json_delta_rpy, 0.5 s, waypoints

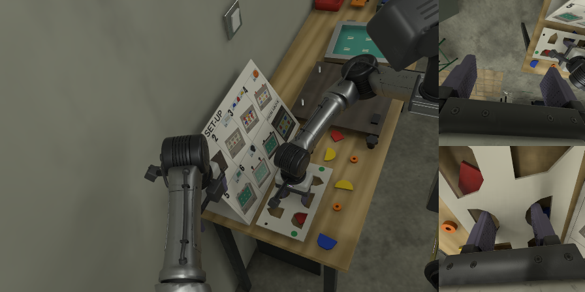R 439 -101 36, 0 0 -100, 100 0 0, 53. L 521 160 340, 0 0 -100, 0 -100 0, 94. Base. Camera 169 467 1041, 43 -49 -75, -87 -46 -20

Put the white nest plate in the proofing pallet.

{"right": {"position": {"x": -5.6, "y": -89.0, "z": 53.9}, "grip": 0.43}, "left": {"position": {"x": 0.4, "y": -0.2, "z": 0.2}}, "base": {"forward": -0.1, "left": 0.0, "turn_left": 0.0}}
